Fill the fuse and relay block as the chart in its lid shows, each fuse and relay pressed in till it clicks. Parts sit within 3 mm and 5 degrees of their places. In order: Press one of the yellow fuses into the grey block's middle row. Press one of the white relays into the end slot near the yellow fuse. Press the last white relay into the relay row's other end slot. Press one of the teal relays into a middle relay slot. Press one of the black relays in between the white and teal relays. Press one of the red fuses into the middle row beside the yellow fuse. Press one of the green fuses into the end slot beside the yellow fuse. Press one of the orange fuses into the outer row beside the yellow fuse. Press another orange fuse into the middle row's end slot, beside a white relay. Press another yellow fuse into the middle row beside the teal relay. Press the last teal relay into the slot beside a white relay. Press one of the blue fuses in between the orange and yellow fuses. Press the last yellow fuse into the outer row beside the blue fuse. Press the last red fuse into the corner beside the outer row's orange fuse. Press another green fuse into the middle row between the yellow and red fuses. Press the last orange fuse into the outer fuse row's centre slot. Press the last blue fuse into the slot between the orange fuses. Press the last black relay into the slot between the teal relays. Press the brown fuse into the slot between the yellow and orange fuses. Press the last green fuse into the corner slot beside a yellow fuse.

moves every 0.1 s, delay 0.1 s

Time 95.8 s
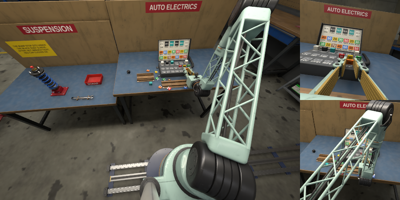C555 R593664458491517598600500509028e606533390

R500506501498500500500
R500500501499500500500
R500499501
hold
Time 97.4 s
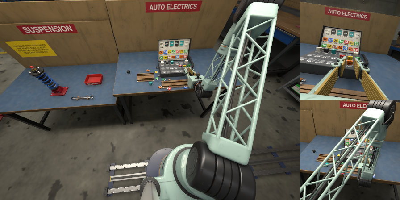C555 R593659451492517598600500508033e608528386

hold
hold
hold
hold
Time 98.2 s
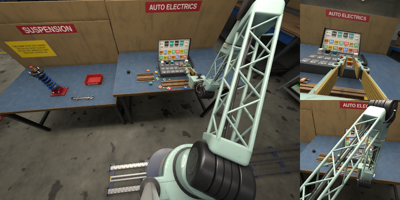C555 R593656448492517598600500508033e609526384

B500533479
B499541474
B498548470
B496555467
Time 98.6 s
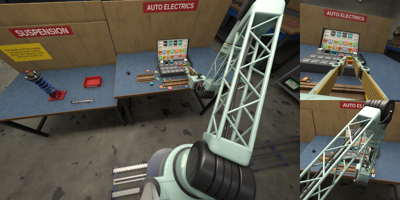C555 R593657448492517598600500509033e609526384

B494560464
B493564461
B491566458
B489568457
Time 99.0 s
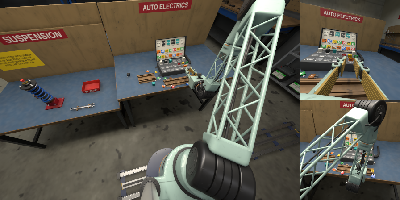C555 R593656448491517598600500509033e609526384

B486569457
B484568458
B482565459
B481561460
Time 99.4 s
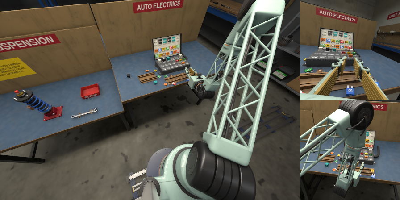C555 R593656448492517598600500509033e609526385

B481557462
B481552465
B481546470
B483539474
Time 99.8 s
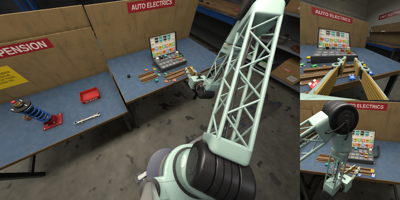C555 R593656448492517598600500509033e609526384

B486532478
B488524483
B491517488
B496509494
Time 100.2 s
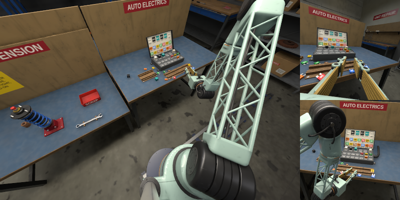C555 R593656448492517598600500508033e609526384

hold
hold
hold
hold
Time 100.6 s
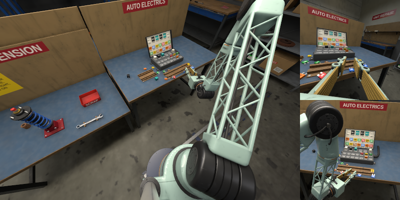C555 R593656448492517598600500508033e609526384

hold
hold
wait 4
R494491502501496500505
R486482504501492501500
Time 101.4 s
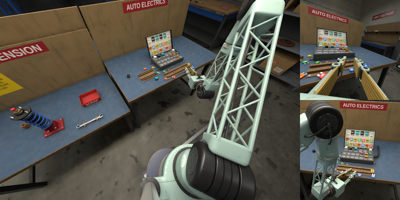C555 R593656448492517598600500508033e609526384

R477480507501486501500
R469484510502480500500
R466490511502476499500
R464493511502474497500
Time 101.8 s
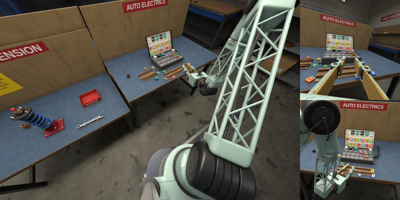C555 R584650451475515596597500526038e610519380

R464496510502474495500
R465498510502474493500
R467499509503474490500
R468500509503474488500
